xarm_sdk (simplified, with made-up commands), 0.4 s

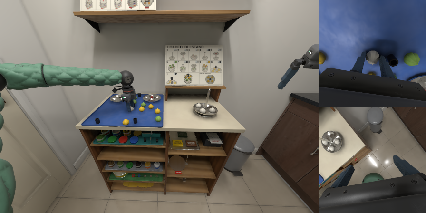R 571 -360 281, 33 -9 -94, -26 -97 0, 110. L 721 366 22, 0 0 -100, 100 4 0, 38. Base. Camera 147 21 397, 85 20 -49, 23 -97 0
right.set_servo_cartesian([570.9, -359.6, 281.1, 180.0, -19.7, -14.9])
right.set_gripper_position(850)
left.set_servo_cartesian([721.2, 366.2, 22.3, 179.8, -0.1, 92.2])
left.set_gripper_position(295)
base.move(0.0, 0.0, 0.0)

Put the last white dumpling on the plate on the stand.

right.set_servo_cartesian([570.8, -359.7, 281.2, 180.0, -19.8, -14.9])
left.set_servo_cartesian([721.0, 366.3, 21.4, 179.9, -0.1, 92.2])
left.set_gripper_position(259)
